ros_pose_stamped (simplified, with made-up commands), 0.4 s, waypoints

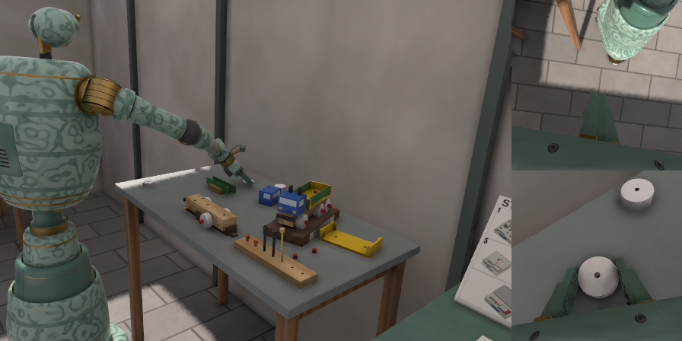R 653 -465 26, 48 -51 -71, -73 -69 0, 49. L 396 326 222, -16 -30 -94, -87 50 -1, 0. Base. Camera -974 -1259 658, 86 40 -31, 43 -90 4
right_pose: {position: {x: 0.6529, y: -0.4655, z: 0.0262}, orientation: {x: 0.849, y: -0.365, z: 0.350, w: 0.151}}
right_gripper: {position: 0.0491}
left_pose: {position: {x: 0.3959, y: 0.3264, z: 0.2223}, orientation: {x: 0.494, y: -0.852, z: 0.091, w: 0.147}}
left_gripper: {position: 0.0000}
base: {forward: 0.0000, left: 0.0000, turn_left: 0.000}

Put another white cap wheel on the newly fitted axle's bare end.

right_pose: {position: {x: 0.6530, y: -0.4657, z: 0.1893}, orientation: {x: 0.849, y: -0.366, z: 0.351, w: 0.150}}
right_gripper: {position: 0.0391}
left_pose: {position: {x: 0.3960, y: 0.3266, z: 0.2223}, orientation: {x: 0.494, y: -0.852, z: 0.091, w: 0.147}}
base: {forward: 0.0000, left: 0.0001, turn_left: 0.000}
